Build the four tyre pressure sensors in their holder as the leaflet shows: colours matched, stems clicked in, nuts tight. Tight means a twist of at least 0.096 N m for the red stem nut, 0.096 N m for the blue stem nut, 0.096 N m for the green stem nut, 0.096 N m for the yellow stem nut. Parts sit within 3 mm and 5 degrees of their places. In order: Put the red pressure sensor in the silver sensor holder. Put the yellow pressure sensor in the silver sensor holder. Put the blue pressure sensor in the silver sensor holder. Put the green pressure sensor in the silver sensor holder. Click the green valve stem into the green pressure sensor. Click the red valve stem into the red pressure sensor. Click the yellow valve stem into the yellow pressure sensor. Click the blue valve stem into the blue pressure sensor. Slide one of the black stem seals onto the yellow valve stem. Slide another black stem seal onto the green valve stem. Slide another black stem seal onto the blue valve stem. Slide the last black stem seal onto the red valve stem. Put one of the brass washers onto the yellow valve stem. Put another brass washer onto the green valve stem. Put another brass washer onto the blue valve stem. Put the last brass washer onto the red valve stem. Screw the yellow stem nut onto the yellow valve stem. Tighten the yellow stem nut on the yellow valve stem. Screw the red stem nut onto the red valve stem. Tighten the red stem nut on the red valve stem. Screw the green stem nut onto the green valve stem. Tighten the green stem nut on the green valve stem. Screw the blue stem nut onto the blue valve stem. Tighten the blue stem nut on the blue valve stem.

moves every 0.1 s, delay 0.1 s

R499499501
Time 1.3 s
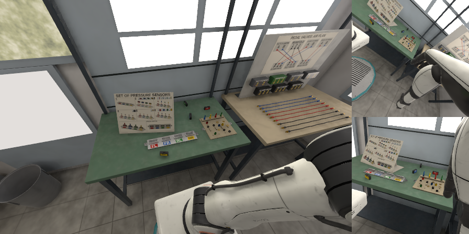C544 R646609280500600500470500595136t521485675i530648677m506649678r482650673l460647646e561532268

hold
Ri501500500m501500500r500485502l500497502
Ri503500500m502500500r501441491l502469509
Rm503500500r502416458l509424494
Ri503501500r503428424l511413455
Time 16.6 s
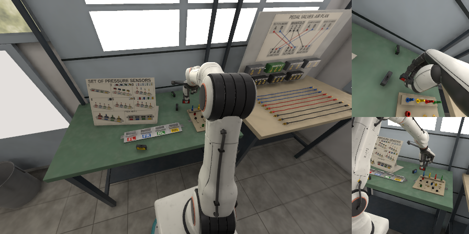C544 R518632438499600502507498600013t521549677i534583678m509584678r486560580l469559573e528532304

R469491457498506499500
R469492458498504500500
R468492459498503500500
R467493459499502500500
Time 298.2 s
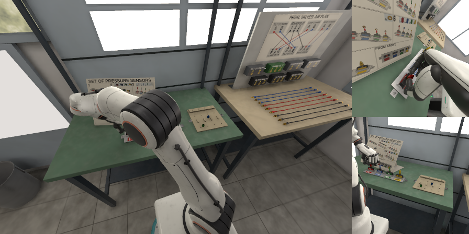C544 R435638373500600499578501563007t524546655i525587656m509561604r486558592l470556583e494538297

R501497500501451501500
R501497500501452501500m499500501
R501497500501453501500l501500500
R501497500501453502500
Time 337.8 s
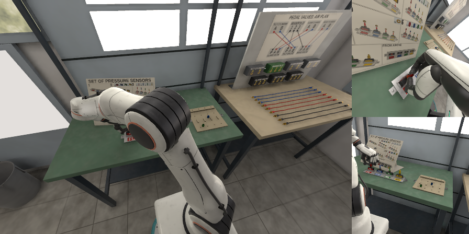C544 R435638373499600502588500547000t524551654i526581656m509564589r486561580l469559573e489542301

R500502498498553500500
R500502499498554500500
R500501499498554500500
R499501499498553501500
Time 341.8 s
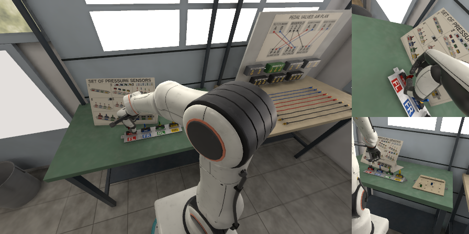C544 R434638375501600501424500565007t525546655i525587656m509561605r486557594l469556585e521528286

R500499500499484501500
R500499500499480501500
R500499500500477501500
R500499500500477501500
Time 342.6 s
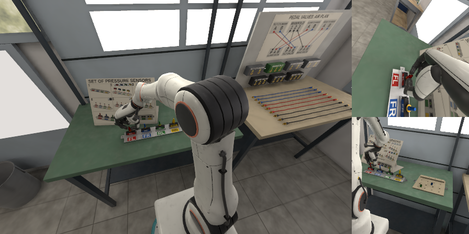C544 R433638374500600502400500500006t525546655i525587656m509561605r486557594l469556585e515532300

R500500499498454500500
R500500499498454499500
R500500498498461499500
R500500498498472499500
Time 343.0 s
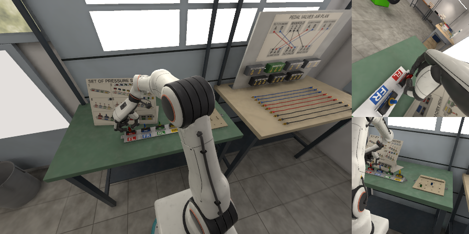C544 R433638374499600502422500437006t525546655i525587656m509561605r486557594l469556585e505542315

R501500499498486499500
hold
hold
hold
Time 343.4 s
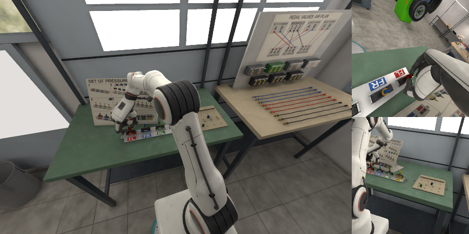C544 R433638374499600500435500424006t525546655i525587656m509561605r486557594l469556585e503545319

hold
hold
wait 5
R502499499500495500500
R502499498500492500500t500503500i500497500
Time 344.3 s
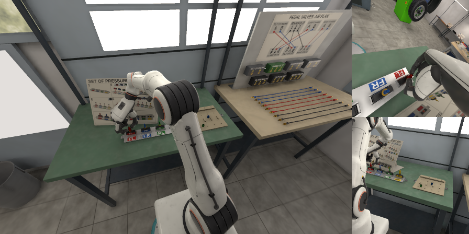C544 R433638374500600500436500423006t525546655i525587656m509561605r486557594l469556585e502545319

R502500499500494500500t500505500i500495500
hold
Rt500504500i501495500
Rt500501499i500497499
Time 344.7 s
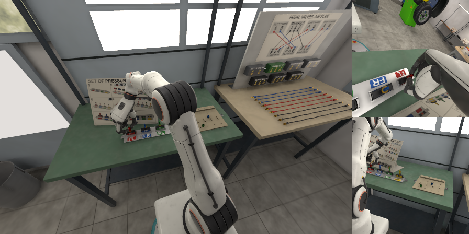C544 R433638373500600500442500419001t525550655i525583657m509561605r486557594l469556585e502546320

Rt501506496i502492496m500501497r500500497l501500497
R501499499t501512493i502487492m500500495r500500496l501501496
Rt502515493i503486492r500500496
R501499499501501500500t502515493i503485492m500500495r500500496l501501496
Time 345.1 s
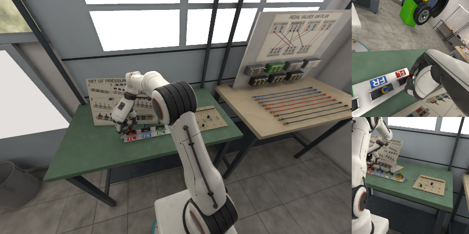C544 R433638373500600500441500419000t525551654i526581656m509562601r486557591l470556582e502546320

R501501500500508500500m500500496r500500496
R501502500500517500500m500500496r500500496l501501497
R501501501500528500500m500500496r500501496l500501497
R502501501501538501500m500500496r500501496l500501497
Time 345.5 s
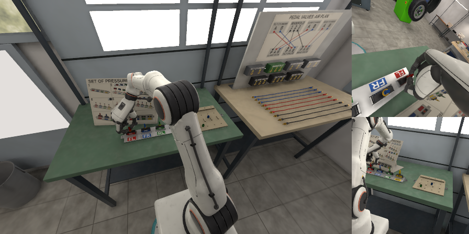C544 R433639374501600500428500431000t525552653i527581656m509562596r486557586l470557578e505542316

R503501500501542501500m500500496r499501496l500501497
R503501500501543501500m500501496r499501496l500501497
R503502500501543501500
R503502499502541501500
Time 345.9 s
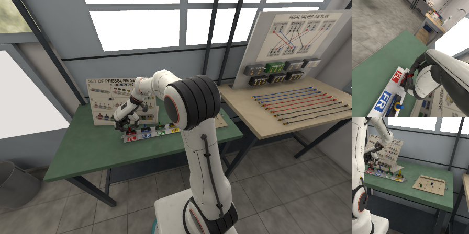C544 R433639374501600498401500487000t525552653i527581656m509562591r486559581l469559574e514533302

R503502499502535501500m500502498r500502498l500501499
R503502499502530500500
R502503499501527500500
R502503499501522500500
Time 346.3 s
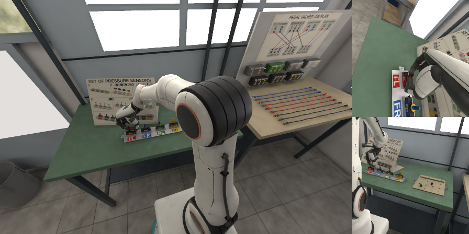C544 R434639375500600499407500537000t525552653i527581656m509564589r486560580l469560572e519529291

R502503499501518499500
R501503499501516499500
R501503498501515500500
R501504498501515500500
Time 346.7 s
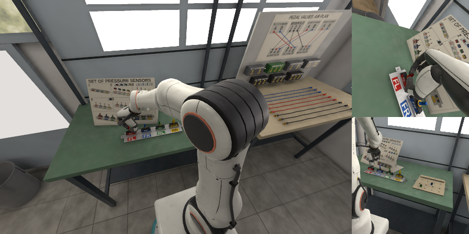C544 R434639375499600499421500561000t524552653i527581656m509565589r486560579l469560572e520528286

R501504499501516499500
R501504499500515499500
R501504498500515499500
R501504498500515499500
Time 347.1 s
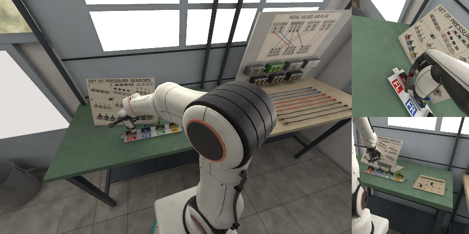C544 R434639375499600500437500578000t524552653i527581656m509565589r486560579l469560572e521528284

R501504498500515499500
R501504499500515499500t504514494r499501500
R501505498500519499500
R501505498499523499500
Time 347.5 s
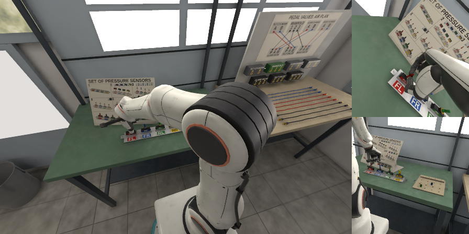C544 R434639374499600500457500590000t524552653i527581656m509565589r486561580l469560572e520528284

R501505499500526499500
R501505498500531498500
R501505498499537498500
R501505498499535499500
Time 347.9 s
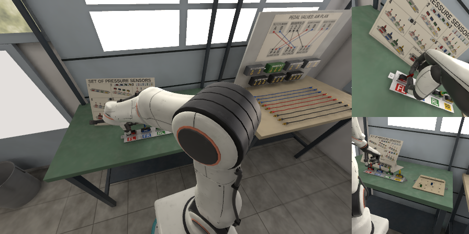C544 R435639374499600500499500600000t524552653i527581656m509565589r485561580l469560572e513529286

R501505498500527498500
R501505498499522498500
R501505499499520499500
R501505499499519499500
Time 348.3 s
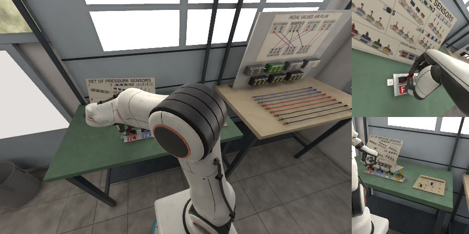C544 R435639374499600501539500592000t524552653i527581656m509565589r485561580l469560572e505532290

R501505498499519499500
R501505498499519499500
R501505499498519499500
R501505499498519499500
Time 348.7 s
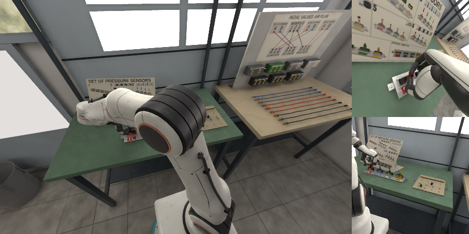C544 R435639373499600501563500578000t524552653i527581656m509565589r485561580l469560572e498536294

R501505499499519499500
R501505499499519499500t505515494
R501505499499519499500
R501505499499519500500
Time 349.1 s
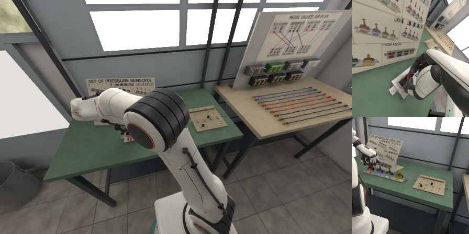C544 R435639373499600501582500557000t525552653i527581656m509565589r485561580l469560572e491540298

R501505499498519500500
R501505499498519500500
R501505499499520499500
R501505499499519499500
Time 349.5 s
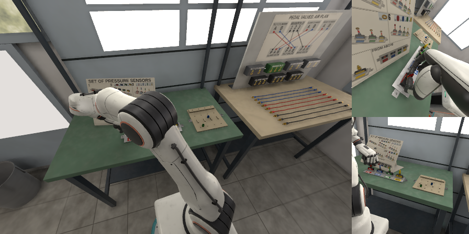C544 R434639373499600501595500531000t525552653i527581656m509565589r485561580l469560572e486545303

R501505499499519500500
R501505500499519500500
R501505500498519500500
R501505499498519500500
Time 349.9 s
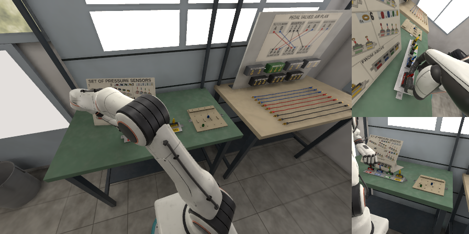C544 R434639373500600501600500504000t525552653i527581656m509565589r485561580l469560572e482550309

R502505499499519500500
R501505500499519500500
R501505500499520500500
R502505500499515501500
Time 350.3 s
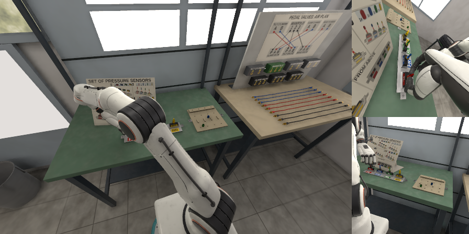C544 R434639373500600501597500475000t525552653i527581656m509565589r485561580l469560572e480556314

R502505499499507501500
hold
hold
hold
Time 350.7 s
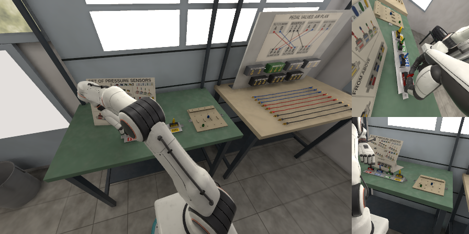C544 R434639373500600501594501466000t525552653i527581656m509565589r485561580l469560572e480556315

R502505500
hold
hold
R502502500
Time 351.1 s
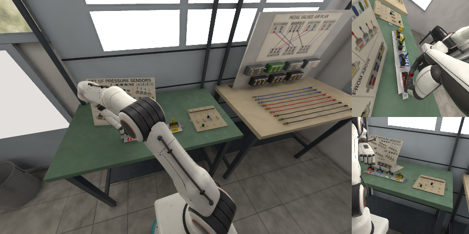C544 R434639373499600501594501466000t525552653i527581656m509565589r485561580l469560572e480556315

R502499500499501500500t504511496i501489495
R502498500t501504498i500496498
R502498499500501500500t500499500i500501500
R502498499t500498500
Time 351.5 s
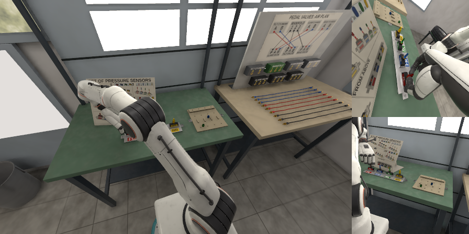C544 R434639372500600500594500465001t525551654i527582656m509565589r485561580l469560572e480556315

R501498499t500498500i500502500
Rt500498499i500502499
Rt500497500i500504500
Rt500498500i500503500
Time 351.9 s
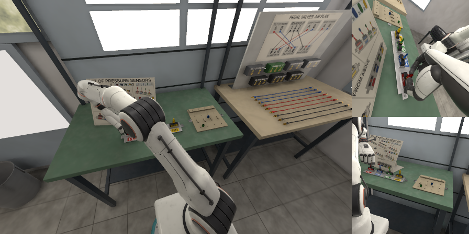C544 R434638372500600500594500465006t525548653i527584656m509565589r485561580l469560572e480556315

Ri499503500m500499504r500499502l500499502
Rt500499500m500498510r500498506l501497507
Ri498502501m500497510r501498505l500498505
Rt500499501m500499510r501498509l501498507
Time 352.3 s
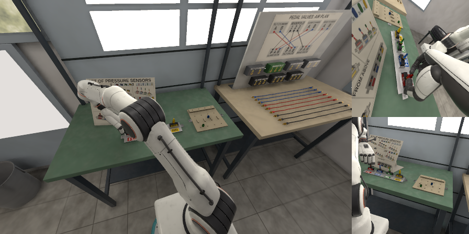C544 R434638372500600500594500465007t525546654i526587656m509562597r486559585l469557578e480556315

Rm500500507r500499507l501499505
Rm500500503r500499507l501498504
Rm500500503l501499503
hold
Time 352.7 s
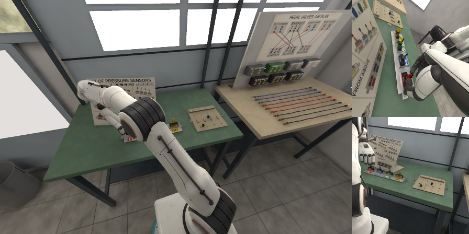C544 R434638372500600500594500465009t525545655i525589657m509562604r486557593l470555584e480556315

Rr500500501
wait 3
R501489500
R503479500500499500500
R510469500500496500500
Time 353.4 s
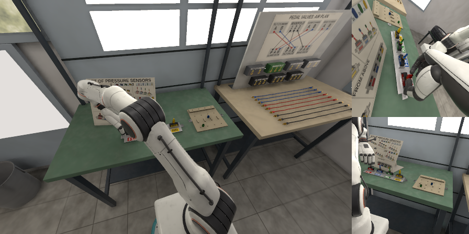C544 R434635372500600500594500465009t525545655i525589657m509562605r486557594l470555584e481555315

R518465502500491500500
R529466504500486500500
R538471506500483499500
R543475506500483499500
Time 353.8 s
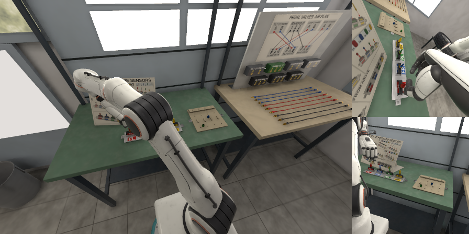C544 R443622374499600500598501481009t525545655i525589657m509562605r486557594l470555584e490545308

R546478506500483499500
R548483507501483499500
R549486507501482499500
R550490507500482499500
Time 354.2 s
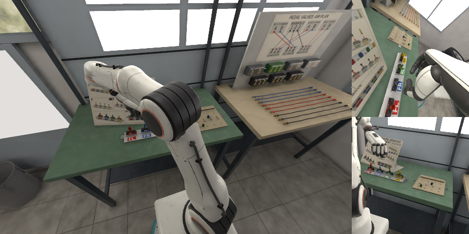C544 R463614377498600500600502507009t525545655i525589657m509562605r486557594l470555584e506534298

R551493507501482499500
R551497507501483499500
R551500507501483498500
R550504507501483499500
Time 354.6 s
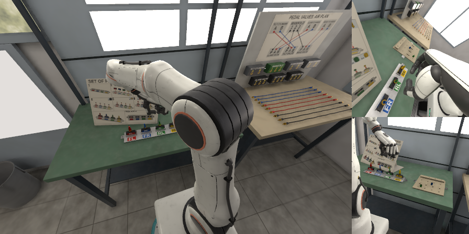C544 R484612381498600499594502534009t525545655i525589657m509562605r486557594l470555584e521528285

R550507507501482499500
R549510507501482499500
R549513507502483499500
R547516507502483499500
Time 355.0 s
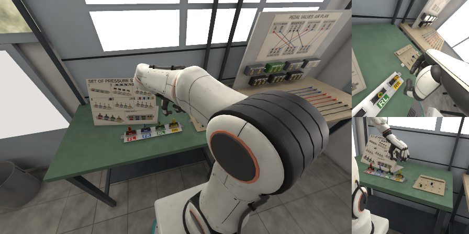C544 R505616385499600499581502558009t525545655i525589657m509562605r486557594l470555584e531527273

R547519506502483499500
R546522506502483499500
R544524506502483500500
R542526506502483500500
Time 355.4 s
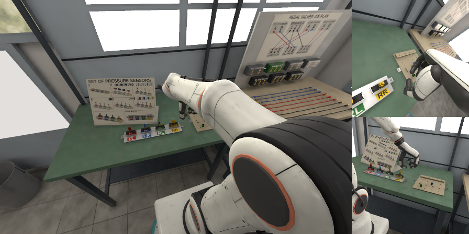C544 R525625388499600499563502578009t525545655i525589657m509562605r486557594l470555584e533527265

R541528506502483499500
R538528505502483499500
R534527505502485499500
R528522504502489499500
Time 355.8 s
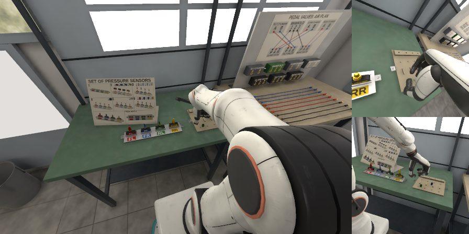C544 R541637391499600498540502592009t525545655i525589657m509562605r486557594l470555584e530527268

R520517502502492499500
R511508501
hold
hold
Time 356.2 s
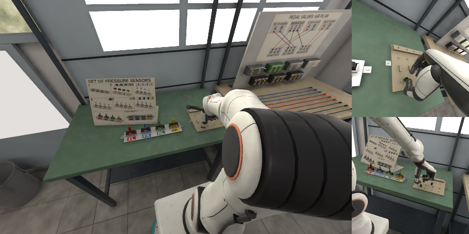C544 R548643392500600500530500595009t525545655i525589657m509562605r486557594l470555584e530527271

R501500499500500500500
hold
hold
hold
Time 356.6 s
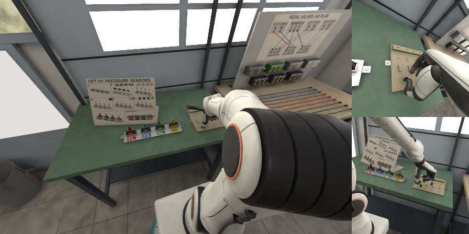C544 R548643392500600500531500595009t525545655i525589657m509562605r486557594l470555584e530527271

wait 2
R500508499
R499516499
R499517500
R500513500
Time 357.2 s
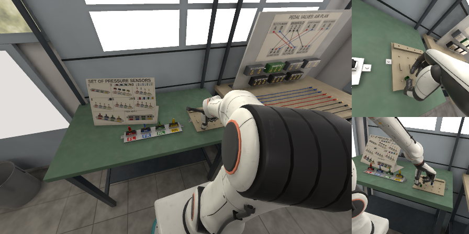C544 R548648391500600500531501595009t525545655i525589657m509562605r486557594l470555584e531527274

R500507499
hold
hold
Rt499503500i500497500
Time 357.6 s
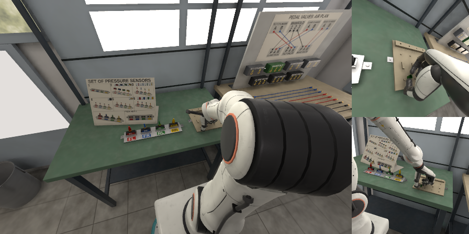C544 R548650391500600500531500595009t525545655i525589657m509562605r486557594l470555584e531527275

Rt499505500i500495500
Ri500494500
Rt500503500i500494500
Rt501502500i501494500
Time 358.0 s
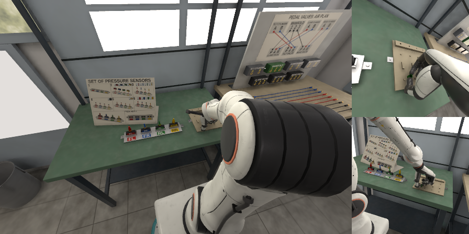C544 R548650391500600500531500595001t524550655i525583657m509562605r486557594l470555584e531527275

Rt500498500i500499499
Rt501502498i501497497m500500499r500500498l500500499
Rt501506497i501494496m500500495r500500496l501500496
Rt501508496i501492496r500500496l501501496
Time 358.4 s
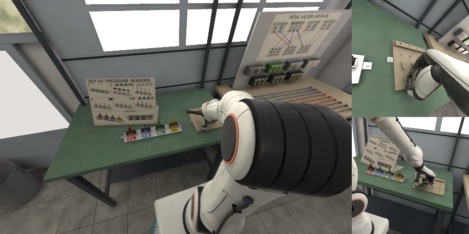C544 R548650391500600500531500595000t525550654i526581656m509562603r486557592l470555583e531527275

Ri501493497m500500495r500500496l501501496
Rt501508497i502492497m500500496r500500496l501501496
Ri501492497m500500496r500500496
Rm500500496r500501496l500501497
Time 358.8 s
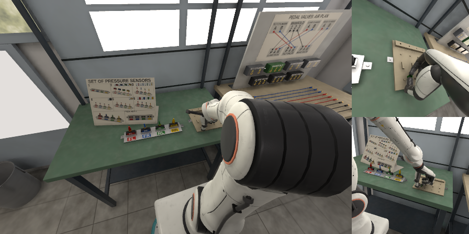C544 R548650391500600500531500595000t525551654i526580656m509562597r486557587l470557578e531527275

R500499500m500500496r499501496l500501497
R500492500m500500496r499501496l500501497
R499483500m500500496r499501496l500501497
R494472499500498500500
